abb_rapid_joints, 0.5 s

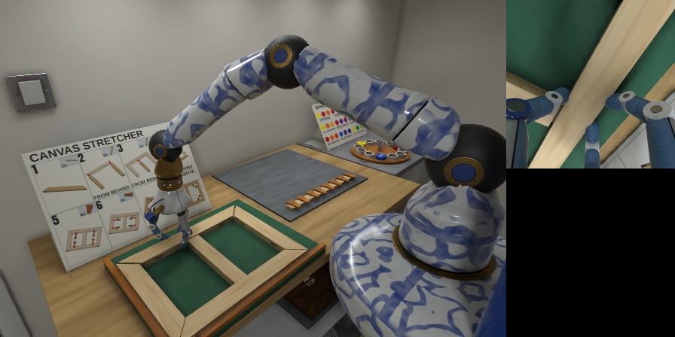R joints -14 61 23 73 -25 49 39, 577 263 835, 2 3 -100, 100 4 2, 43, tips 0 -35 147, 21 15 145, -21 15 145. Torso joints 571. Base. Camera -52 533 1325, 69 -59 -42, -66 -75 -2
MoveAbsJ [-13.6,60.9,22.5,73.2,-25.0,48.9,39.1], vmax, fine, tool0;
g_MoveTo 42.6;
Set_thumb [0.0,-35.2,147.1];
Set_index [21.4,15.3,144.6];
Set_middle [-21.4,15.2,144.6];
Set_torso [571.2];
Set_base [0.0,0.0,0.0];

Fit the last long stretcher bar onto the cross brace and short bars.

MoveAbsJ [-13.6,60.7,22.4,74.0,-25.0,48.5,39.2], vmax, fine, tool0;
g_MoveTo 27.4;
Set_thumb [0.0,-22.4,143.4];
Set_index [17.5,10.3,142.6];
Set_middle [-17.4,9.8,142.7];
Set_base [0.1,0.0,0.0];
